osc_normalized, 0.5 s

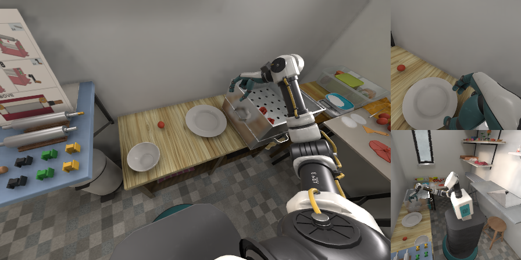R 568 -443 829, -4 32 -95, 99 13 0, 57, tips 15 10 124, 24 82 125, 7 82 125, -10 40 66, -21 39 59. Base. Head -22 42. Camera 184 -36 1229, 51 -28 -82, -36 -93 9

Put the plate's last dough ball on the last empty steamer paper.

[0.234, 0.633, -0.276, 0.128, 0.009, -0.059, -0.19, 0.000, 0.000, 0.000, 0.000, 0.000, 0.000, 0.000, 0.000, 0.000, 0.000, 0.000, 0.000, 0.000, 0.000, 0.000, 0.000, 0.000, 0.000, 0.000, 0.000]
